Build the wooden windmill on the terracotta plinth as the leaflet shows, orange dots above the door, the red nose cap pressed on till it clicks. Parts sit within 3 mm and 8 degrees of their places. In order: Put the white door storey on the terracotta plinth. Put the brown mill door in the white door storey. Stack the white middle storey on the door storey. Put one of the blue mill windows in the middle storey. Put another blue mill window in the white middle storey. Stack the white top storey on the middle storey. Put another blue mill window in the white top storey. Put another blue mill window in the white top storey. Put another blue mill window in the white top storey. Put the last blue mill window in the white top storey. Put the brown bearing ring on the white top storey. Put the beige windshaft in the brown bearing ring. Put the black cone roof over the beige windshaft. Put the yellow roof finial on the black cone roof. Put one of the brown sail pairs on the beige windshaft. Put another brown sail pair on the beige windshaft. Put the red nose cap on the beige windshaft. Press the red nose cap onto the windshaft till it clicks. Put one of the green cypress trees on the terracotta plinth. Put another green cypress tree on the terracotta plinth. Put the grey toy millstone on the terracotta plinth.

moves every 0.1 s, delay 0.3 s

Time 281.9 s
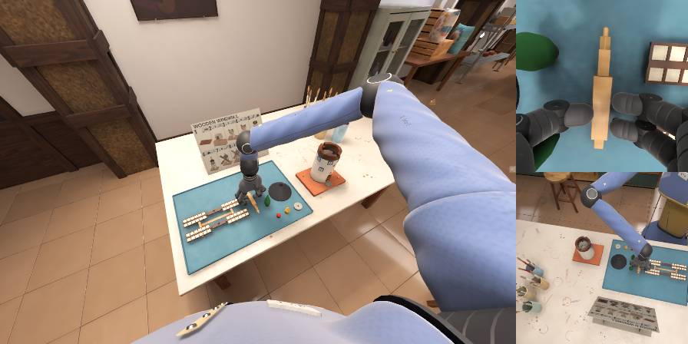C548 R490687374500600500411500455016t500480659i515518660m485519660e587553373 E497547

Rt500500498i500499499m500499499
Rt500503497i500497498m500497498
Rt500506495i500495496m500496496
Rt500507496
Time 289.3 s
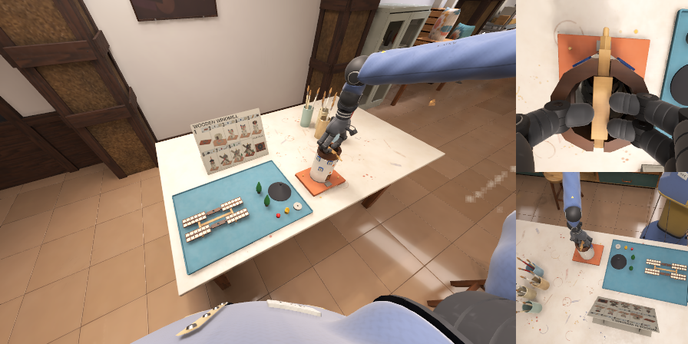C548 R588637416500600501411500455015t500479659i515517660m485517660e650513333 E497547

Rt500501500
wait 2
R498487498
R496476497500499499500t500498500i500503500m500503500
R489474495500498499500
R479479492500496500500
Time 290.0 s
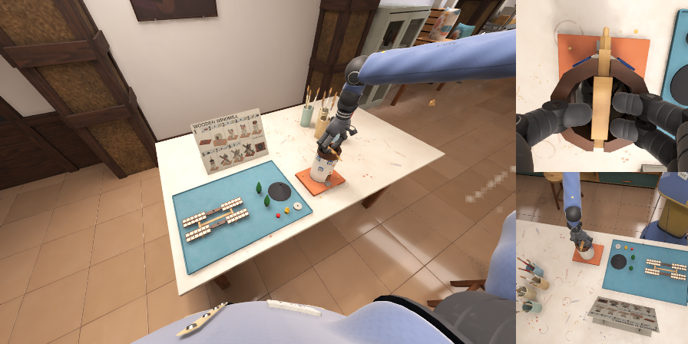C548 R588637416500600501411500455019t500478659i515520660m485520660e650513333 E497547

R468486487500495500500e489492507
R459493483499494500500e485493511
R458498483499493500500e484496513
R462502484500493500500e486500512
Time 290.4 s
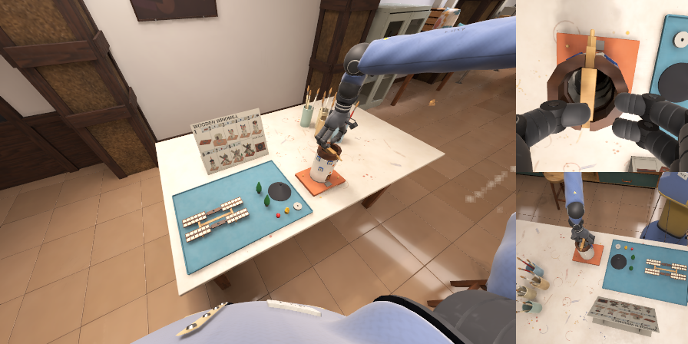C548 R582628414500600501413501451024t500476659i515522660m485522660e649509332 E497547

R464509485500492500500e486504514
R466519485500492500500e485509516
R465527486500491500500e483513519
R464531485499491501500e481516520
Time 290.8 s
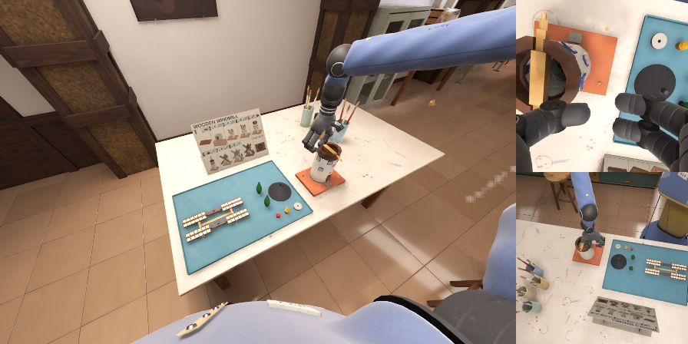C548 R565628407501600501418501442024t500476659i515523660m485523660e643506336 E497547

R463532485499491501500
R464532485500490500500
R465533484501491500500
R466534485500491501500e477521520
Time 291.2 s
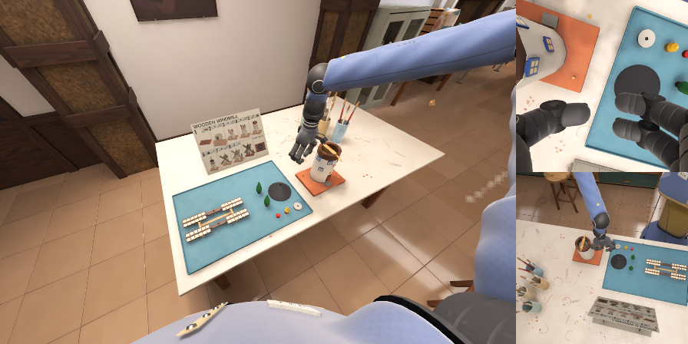C548 R550641400501600500427500432024t500476659i515523660m485523660e634510345 E497547

R467535486500492501500e477521519
R470534487500493501500e476522518
R478530490500495501500
R487522494501497500500
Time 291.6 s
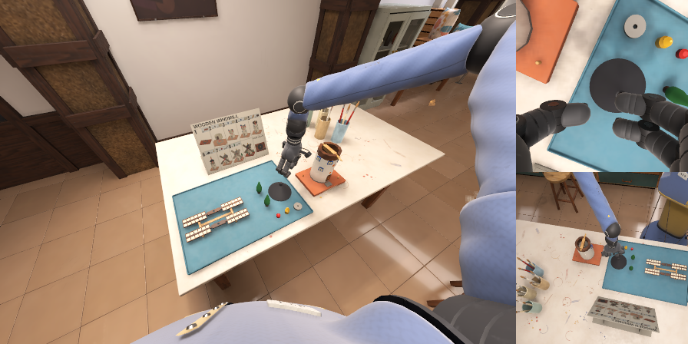C548 R535656394501600500437500422024t500476659i515523660m485523660e623517354 E497547

R494512496
hold
hold
hold
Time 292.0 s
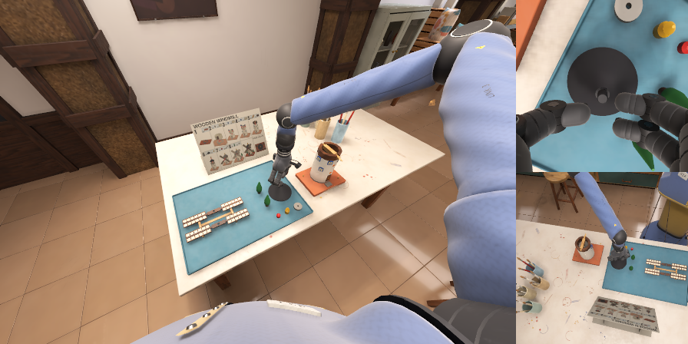C548 R527668391501600500442500418024t500476659i515523660m485523660e615525361 E497547

R499506500500500501500
R499513500
R500515499
R500511499
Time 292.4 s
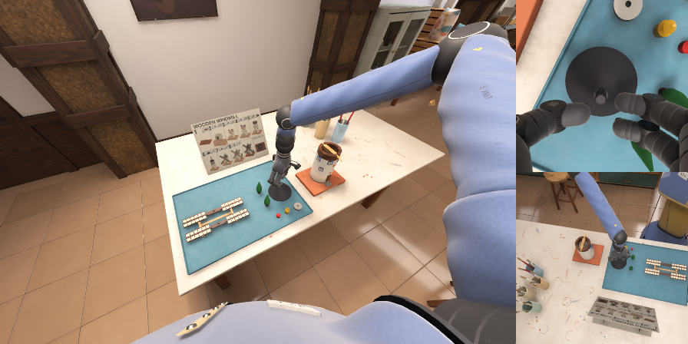C548 R526669391500600500442500418024t500476659i515523660m485523660e615526361 E497547

R499505499
R499500499
hold
Rt500506500i500496500m500495500
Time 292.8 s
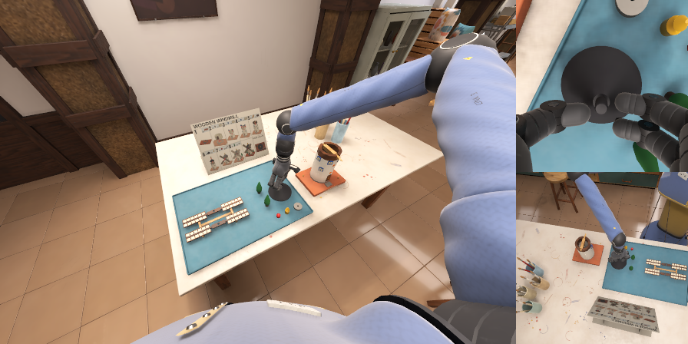C548 R527675391500600500442500418024t500476659i515523660m485523660e615530362 E497547

Ri500495500
Ri500495500m500495500
Rt500504500i500495500m500495500
Ri500495500m500495500
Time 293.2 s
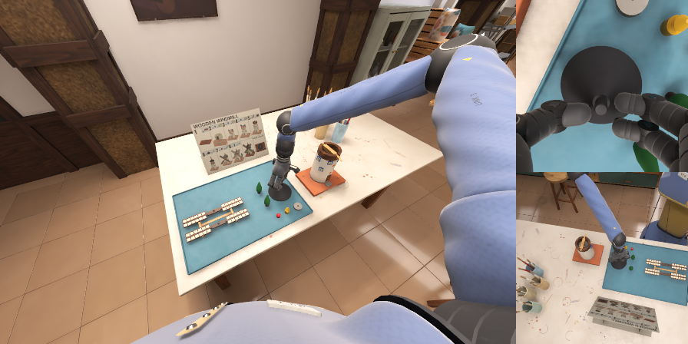C548 R527675391500600500442500418020t500479659i515521660m485521660e615531362 E497547

Rt500500499i500495500m500495500
Rt500498499i500495500m500495500
Ri500498500m500495500
Ri500500499m500495500
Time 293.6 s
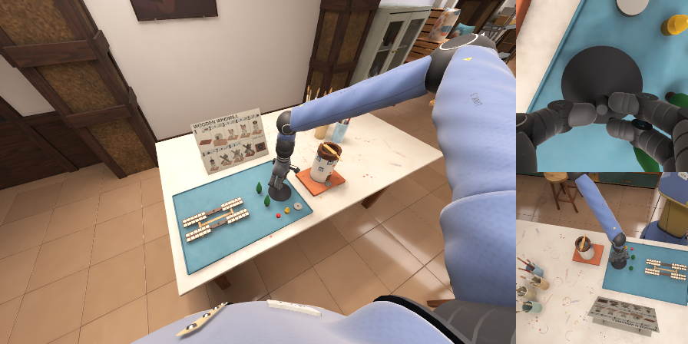C548 R527675391500600500442500418009t500483659i515515660m485515660e615531362 E497547

Rt500501499i500499499m500499499
Rt500503499i500497499m500499499
Ri500497499
Rt500503499i500497499m500499499
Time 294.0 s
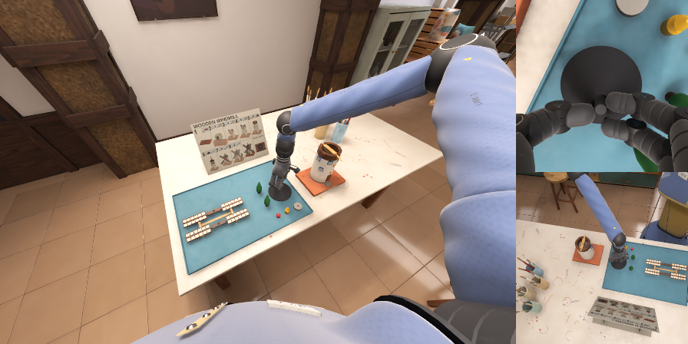C548 R527675391500600500442500418008t500481659i515513660m485509660e615531362 E497547

Rt500503499i500497499
hold
Rt500503499i500496499
Rm500499500
R499496499
R499485499t500503499i500496498
R500470500500501500500i500495498m500499500e506482494
R505457502500503500500t500504499e510474490
R511449503499505500500t500504498e515472486
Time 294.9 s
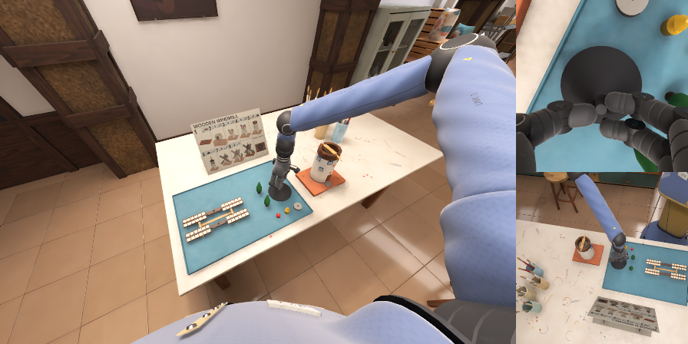C548 R527675391499600500442500418005t500483658i515512661m485508659e615531362 E497547

R515446506499506500500i500494497m500498499e519471483
R517447507500507500500t500505497i500493496e518473482
R518448508500508499500m500498499e517474482
R520449508499508499500t500506497i500492496e516476482
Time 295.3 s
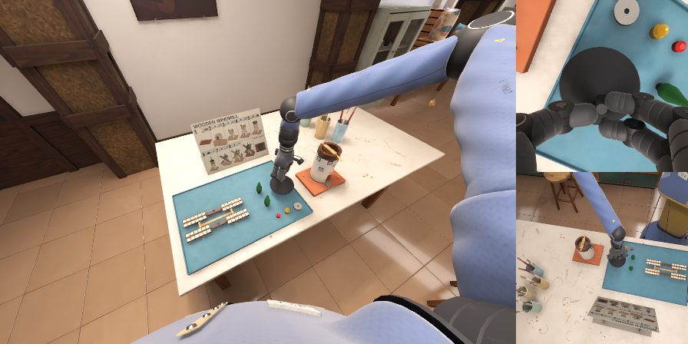C548 R529659392499600500439499421004t500484659i515512661m485507659e620520357 E497547

R522449509499508499500m500498500e516477481
R524451510499509499500i500491496e517479480
R529455512499509499500e518483480
R534460514499509499500e518486481
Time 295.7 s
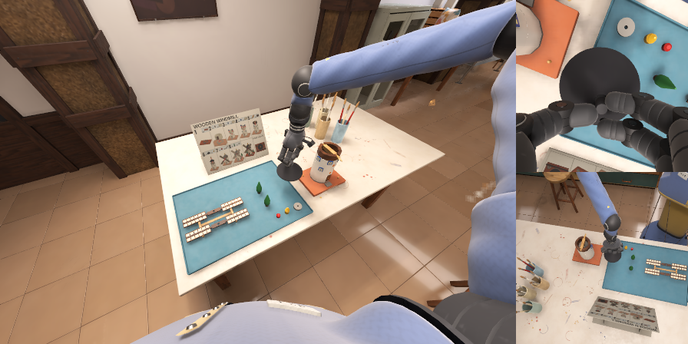C548 R538636396499600500430500428002t500484659i515512661m485506658e628508349 E497547

R540468517500509499500e518491482
R544476519500508499500e518496483
R546486520500508499500e517501486
R548493520500508499500e516505489
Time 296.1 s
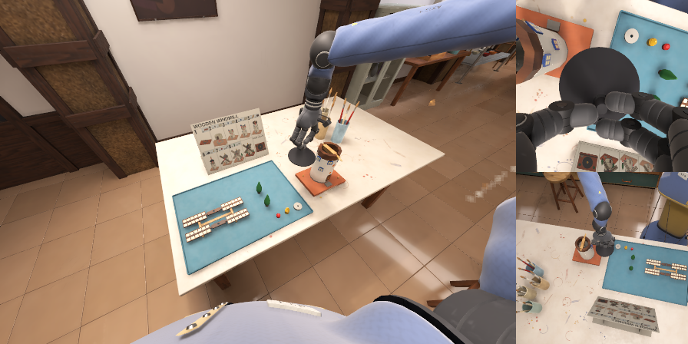C548 R551617401499600500421499438002t500484659i515512661m485504658e636499339 E497547

R548500520500507499500e514508492
R545505519500506499500e512510494
R534510514500504499500e508510498
R520511508501503499500
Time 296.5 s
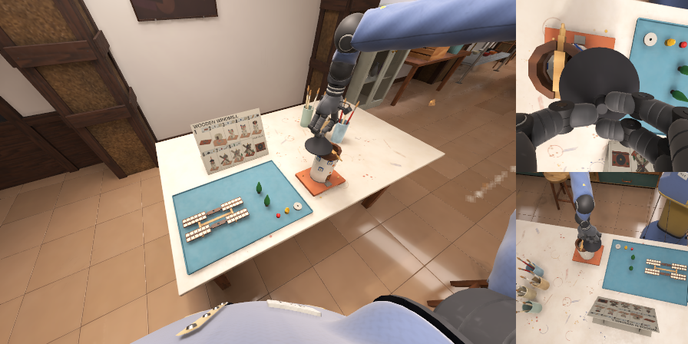C548 R571611411499600500414499449002t500484659i515512661m485504658e644499332 E497547

R508507503
R502501499
hold
hold
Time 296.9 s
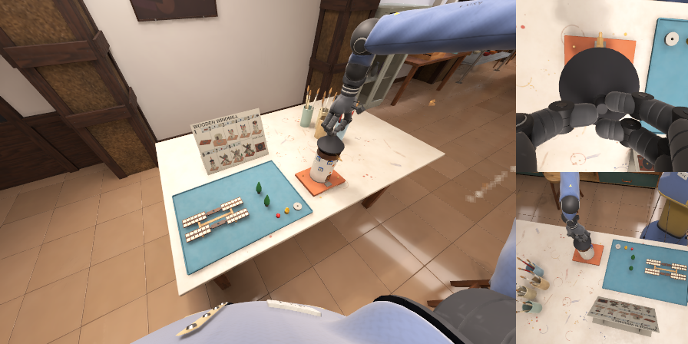C548 R585614417499600499411499454001t500484659i515512662m485504658e648502330 E497547

hold
R499500500499500500500
R499502500
R498503499499500501500
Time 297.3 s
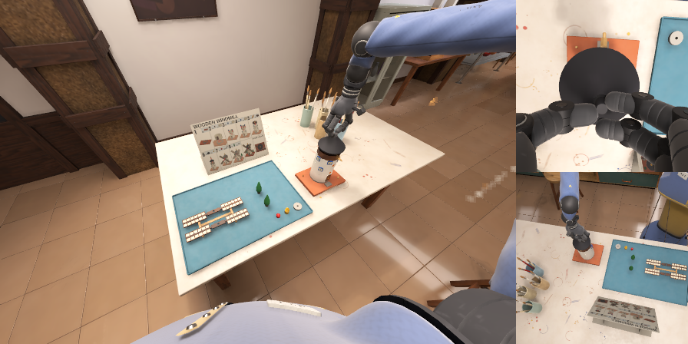C548 R587616417500600500411500455002t500484659i515512662m485504658e648503330 E497547

R499503498499500501500
R499502498498500501500
R499502499
R499502499499500500500i500491494
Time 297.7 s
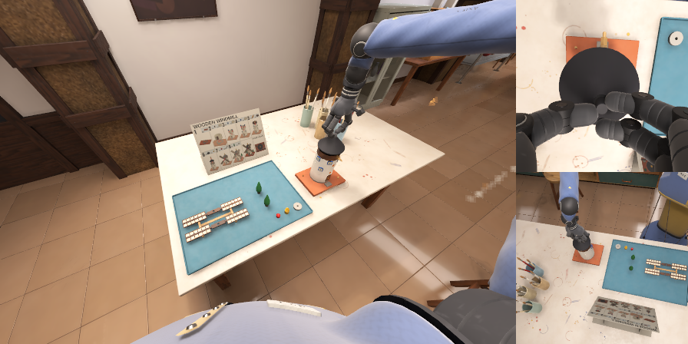C548 R587617418499600499411498455002t500484659i515512662m485504658e648504330 E497547

R499502499499500501500
R499502499
R499503499
R499503498
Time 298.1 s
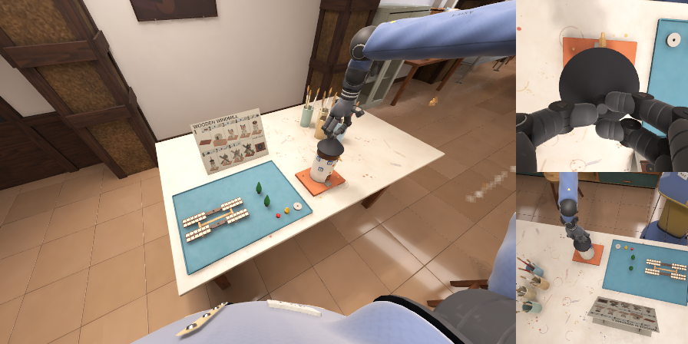C548 R587619417498600496411497455002t500484659i515512661m485504658e647505332 E497547

R499503498
hold
hold
R499498499
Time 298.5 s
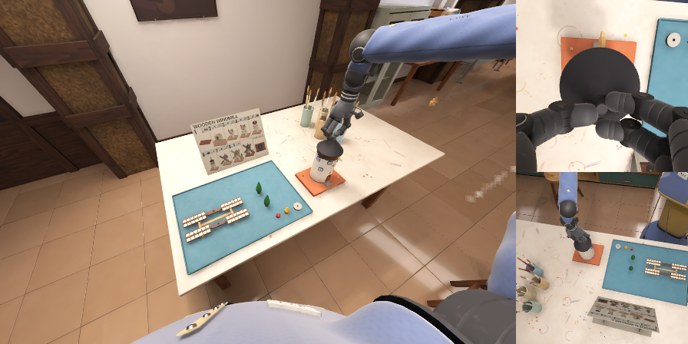C548 R587621418497600496411495455002t500484659i515512661m485504658e648506332 E497547

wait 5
Rt500503499i500494497
Rt500501500i500499500
Rt500499500i500501500m500501500
Rt500497500i500503500m500503500
Rt500496499i500504499m500505500
Rt500493499i500506499m500510500
Rt500493500i500507499m500514501
Rt500496501m500512502
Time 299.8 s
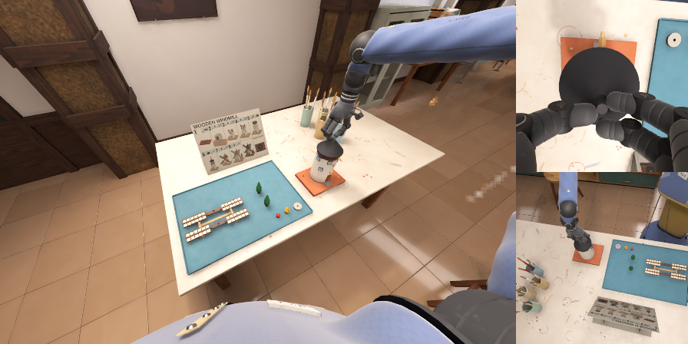C548 R587621418497600496411495455004t500483659i515514662m485505658e648506332 E497547

Rm500508502
Rt500501500i500501500m500504501
hold
hold
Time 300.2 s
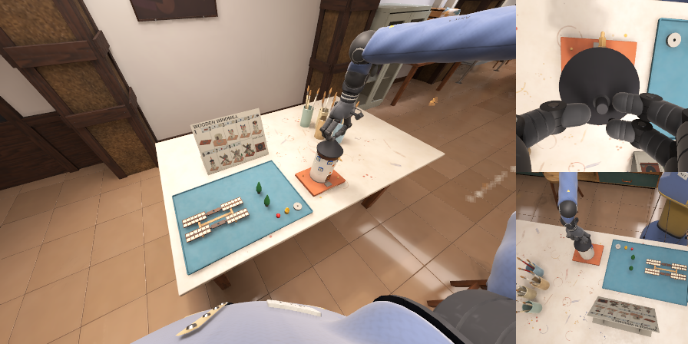C548 R587621418497600496411495455021t500476659i515521660m485517659e648506332 E497547

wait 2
R498487498
R496476496500498500500t500496500i500504500m500504500
R490474489500495500500t500495500i500505500m500505500
R483479481500492500500
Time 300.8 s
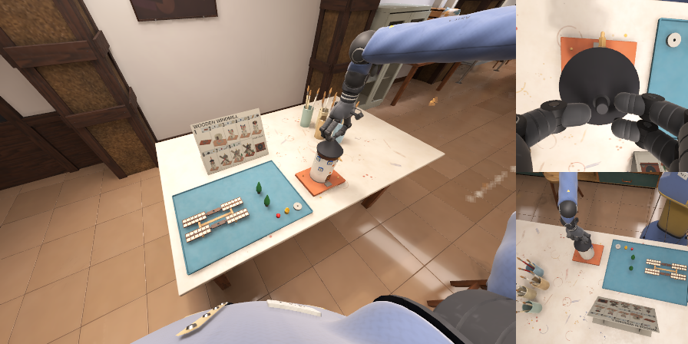C548 R587621418497600496411495455022t500477659i515522660m485521660e648506332 E497547

R474487473501489500500
R468493466501487500500e500493496
R467497463500485500500
R468499465500485500500
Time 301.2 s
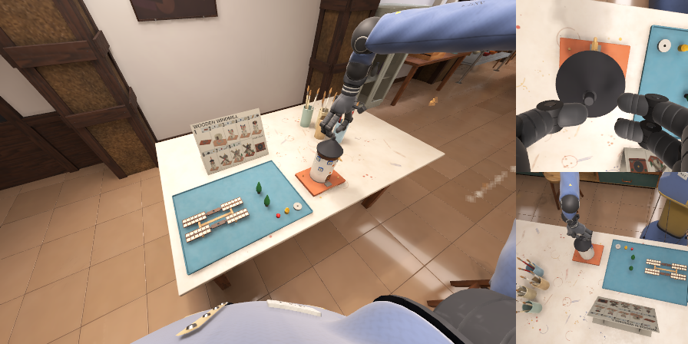C548 R583613413497600496414495449030t500473658i515526660m485525660e648502329 E497547

R473507471500486500500
R477515476500486501500
R479525477500485501500e498509507
R480531477500483501500e497511509
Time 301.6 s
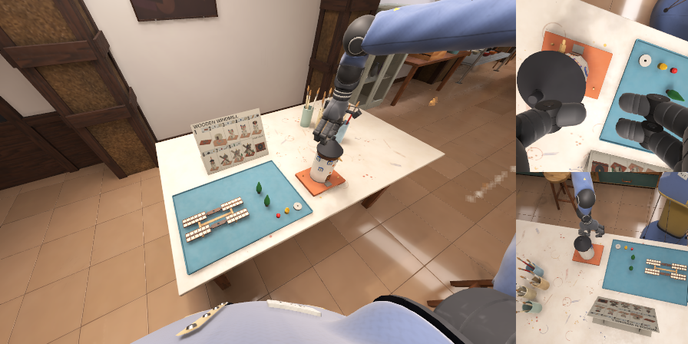C547 R570611399499600497427497432032t500472659i515527660m485526660e649499328 E497547

R480533477500482501500e496514511
R480532478501482501500
R480533478501483500500
R481533478501483500500
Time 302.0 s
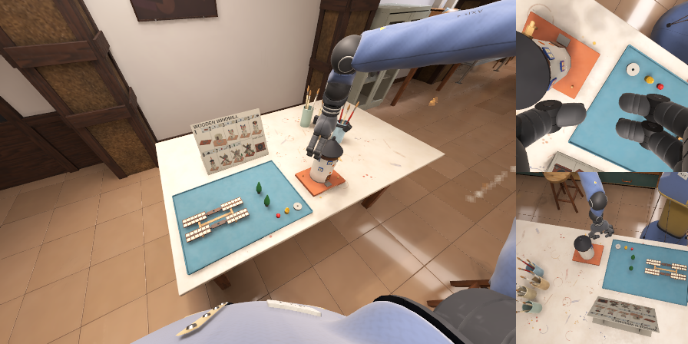C548 R561622389499600497445497417032t500472659i515527660m485526660e647502331 E497547

R481534479501482501500e490516514
R481535478501482501500
R480536478501482500500
R480537477501483500500
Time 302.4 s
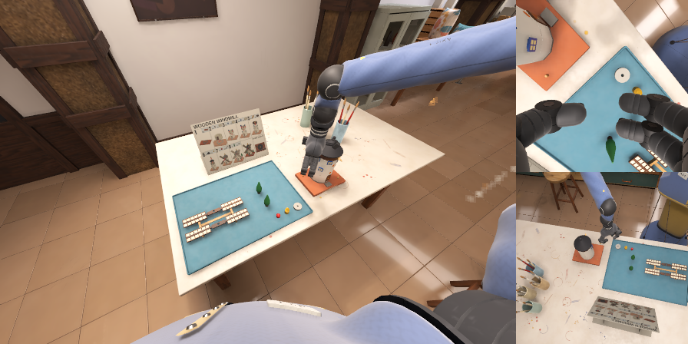C548 R553637379500600498469498405032t500472659i515527660m485526660e643508337 E497547

R479539477501483500500e485522519
R480540477501483500500e481524520
R480540478500485500500e480527520
R481539479500487501500
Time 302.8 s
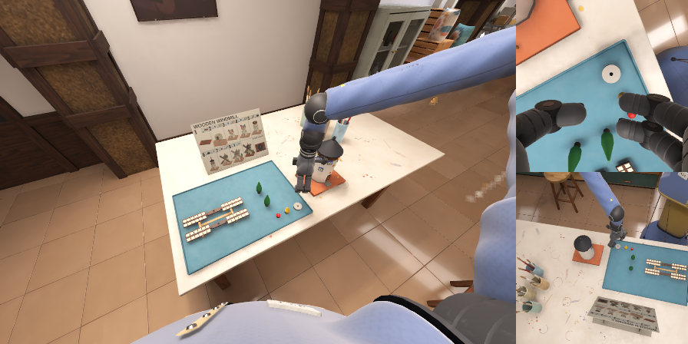C548 R545653370500600499496499400032t500472659i515527660m485526660e636515346 E497547

R487534484501490501500e493536511
R492525489501493500500e504537505
R496512494e505525501
Re504509499
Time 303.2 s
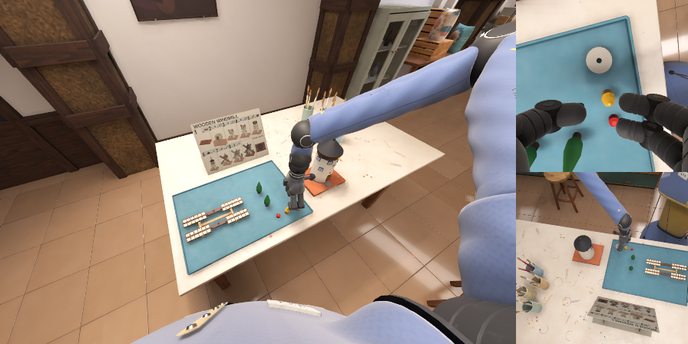C548 R537672361501600499519499402032t500472659i515527660m485526660e626526355 E497547

R499498500
hold
hold
R499499499
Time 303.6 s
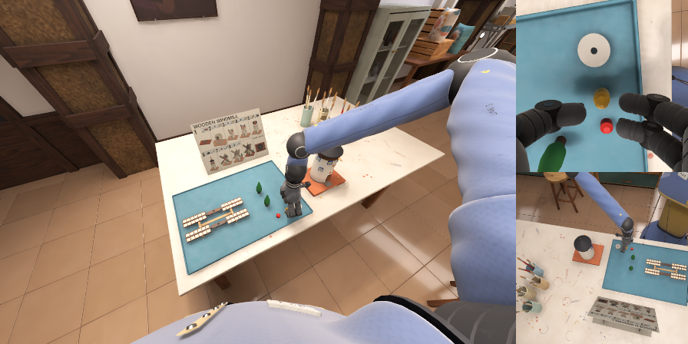C548 R534679358501600500525500403032t500472659i515527660m485526660e626536357 E497547

R499504499
R499514499500499501500
R500520500
R501519499
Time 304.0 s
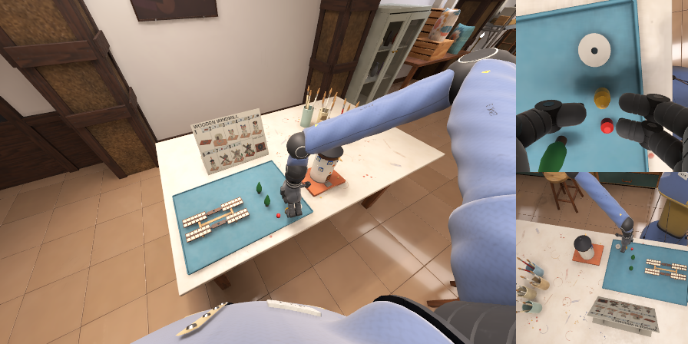C548 R534679358500600500525500403032t500472659i515527660m485526660e626536357 E497547

R500512499
hold
R499499499500500500500
Rt500506500i500495500m500496500
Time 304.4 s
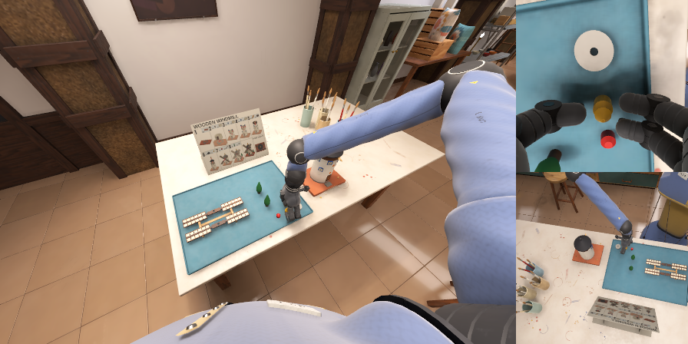C548 R535687358500600499526500403032t500472659i515527660m485526660e626542357 E497547

Rm500495500
R499499499t500506500i500495500m500495500
Ri500495500m500495500
Rt500502500i500495500m500495500
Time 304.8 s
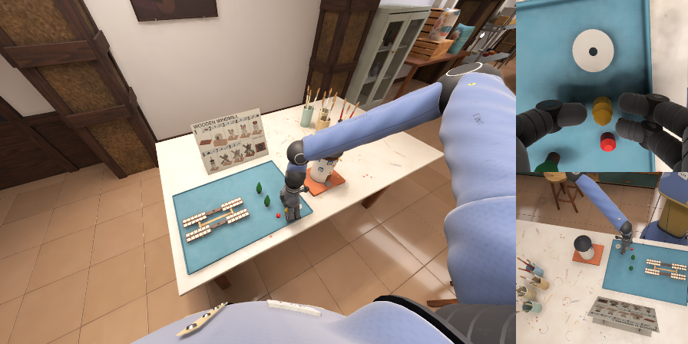C548 R535688358500600499526499403031t500473659i515526660m485526660e626543357 E497547

Rt500502500i500495500m500495500
Rt500503500i500495500m500495500
Rt500504500i500495500m500495500
Rt500504500i500495500m500495500
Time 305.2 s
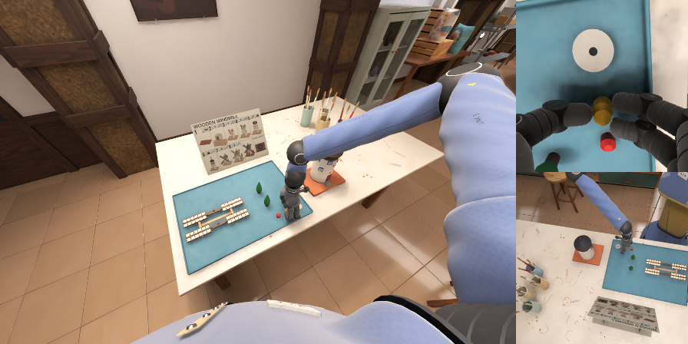C548 R535688358500600499526500403018t500479659i515519660m485519660e626543357 E497547

Rt500504500i500495500m500495500
Rt500501499i500498499m500499499
Rt500503497i500497497m500497497
Rt500505496i500495496m500496497
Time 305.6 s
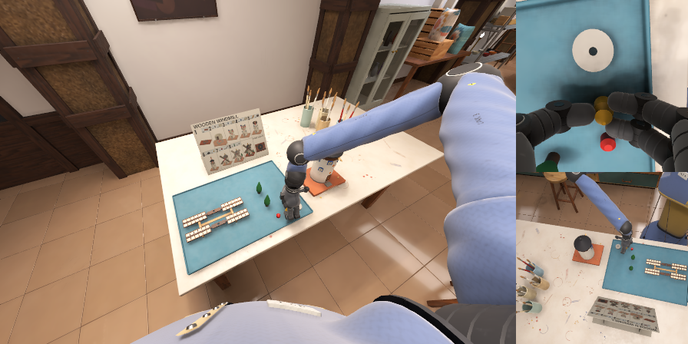C548 R535688358500600499526500403011t500481659i515515661m485515661e626543357 E497547

Rm500496497
Rt500506498i500494497m500495498
hold
hold
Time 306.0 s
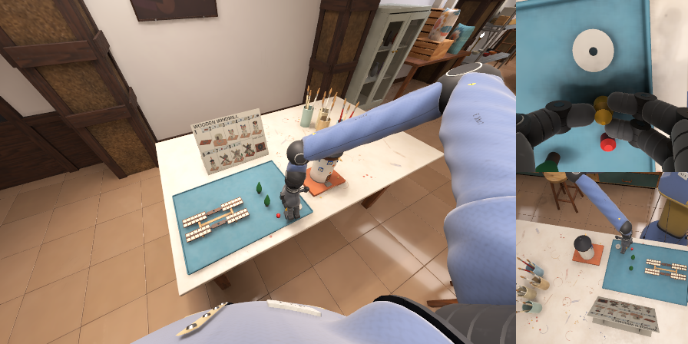C548 R535688358500600499526500403010t500482658i515515661m485514660e626543357 E497547

R499485500500501500500e510504494
R501471501500503500500e516498490
R508460507500507500500
R513454514500511499500
R517452519500515499500
R519454521500517500500
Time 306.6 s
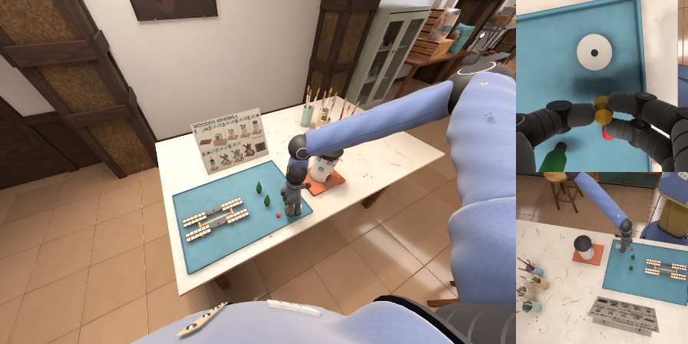C548 R535680359499600500522500403010t500482659i515515661m485514660e630543355 E497547

R520455523500518500500e520476480
R521457522499518499500e516472482
R519460521499517499500e511472484
R517464519500517499500e512476484
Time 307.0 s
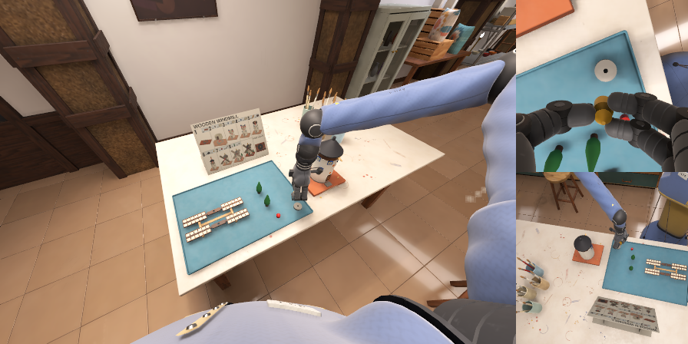C548 R543660368499600500500500400010t500482659i515515661m485514660e640531347 E497547

R517465519500517499500e512483485
R518463520500518499500e513486485
R520462521500519499500e511488486
R520463521500518499500e509487487
